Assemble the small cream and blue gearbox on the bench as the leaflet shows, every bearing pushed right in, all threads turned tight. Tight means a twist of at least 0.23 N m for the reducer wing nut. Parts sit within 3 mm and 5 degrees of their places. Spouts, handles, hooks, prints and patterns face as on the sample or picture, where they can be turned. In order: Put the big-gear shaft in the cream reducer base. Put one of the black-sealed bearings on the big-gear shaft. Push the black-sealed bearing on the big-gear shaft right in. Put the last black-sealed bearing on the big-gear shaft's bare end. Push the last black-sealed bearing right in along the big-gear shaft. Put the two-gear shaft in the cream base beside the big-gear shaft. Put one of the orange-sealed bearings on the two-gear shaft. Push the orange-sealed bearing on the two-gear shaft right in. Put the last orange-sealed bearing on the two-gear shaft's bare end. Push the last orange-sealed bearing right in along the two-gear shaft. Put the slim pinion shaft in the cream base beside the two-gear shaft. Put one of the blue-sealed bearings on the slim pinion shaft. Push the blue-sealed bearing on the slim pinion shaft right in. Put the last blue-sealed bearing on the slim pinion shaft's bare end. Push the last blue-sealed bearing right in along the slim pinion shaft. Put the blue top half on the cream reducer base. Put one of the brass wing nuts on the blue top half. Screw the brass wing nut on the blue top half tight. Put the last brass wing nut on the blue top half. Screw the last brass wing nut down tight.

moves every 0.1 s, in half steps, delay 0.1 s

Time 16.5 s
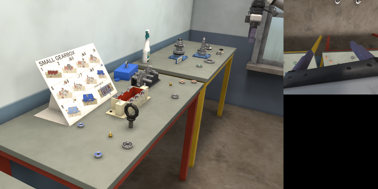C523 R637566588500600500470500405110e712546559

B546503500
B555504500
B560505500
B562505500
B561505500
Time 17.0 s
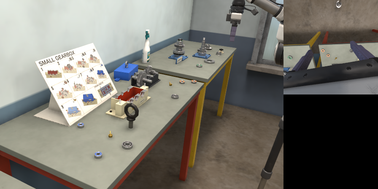C523 R610567594500600500470500405110e683546566

B556505500
B548504499
B538503499
B526502500
B512501501
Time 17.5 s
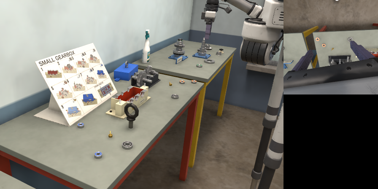C523 R582567601501600499470500405110e659546571

hold
hold
hold
hold
hold
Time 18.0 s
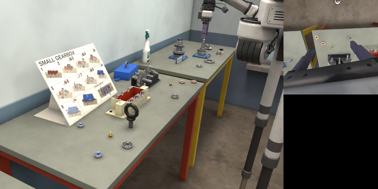C523 R582567601500600500470500405110e659546571

hold
R490504500500500500460e500486498
R473512501500498500460e494466499
R449522501500488500460e484444501
R429530501500478500500e466432508
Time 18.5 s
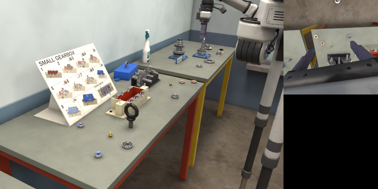C523 R578568601500600499472500404110e657539571

R410538504500460500460e446438518
R396544503500444502460e428478538
R389546504502436502460e416514549
R389548504502434502467e410526548
R390548502502434502500e405530543
